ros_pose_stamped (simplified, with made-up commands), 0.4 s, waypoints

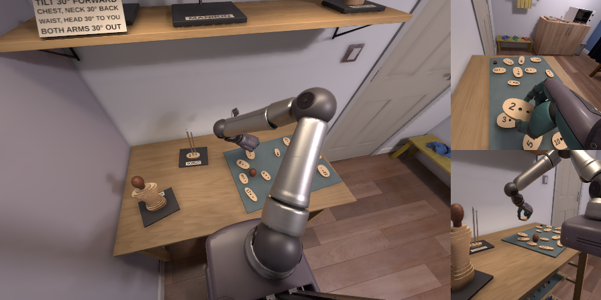R 537 -106 147, 40 -22 -89, -48 -88 0, 25, tips 15 20 124, 15 74 126, 6 45 64, -10 42 57, -22 41 52. Base. Camera 16 137 805, 61 -13 -79, -21 -98 0
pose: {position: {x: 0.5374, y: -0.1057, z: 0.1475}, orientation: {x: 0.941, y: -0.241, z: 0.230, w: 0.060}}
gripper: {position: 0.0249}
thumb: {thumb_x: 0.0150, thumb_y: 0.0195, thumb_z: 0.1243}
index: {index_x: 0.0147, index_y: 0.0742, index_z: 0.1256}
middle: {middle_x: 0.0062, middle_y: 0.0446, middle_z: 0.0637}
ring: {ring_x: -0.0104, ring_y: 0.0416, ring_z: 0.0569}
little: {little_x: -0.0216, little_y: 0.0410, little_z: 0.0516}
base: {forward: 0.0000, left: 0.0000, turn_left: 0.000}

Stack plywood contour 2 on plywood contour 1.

pose: {position: {x: 0.5644, y: -0.0449, z: 0.1855}, orientation: {x: 0.970, y: 0.025, z: 0.242, w: -0.004}}
gripper: {position: 0.0093}
thumb: {thumb_x: 0.0153, thumb_y: 0.0273, thumb_z: 0.1231}
index: {index_x: 0.0156, index_y: 0.0660, index_z: 0.1243}
middle: {middle_x: 0.0062, middle_y: 0.0446, middle_z: 0.0638}
ring: {ring_x: -0.0106, ring_y: 0.0418, ring_z: 0.0566}
little: {little_x: -0.0212, little_y: 0.0410, little_z: 0.0517}
base: {forward: -0.0001, left: -0.0001, turn_left: 0.000}
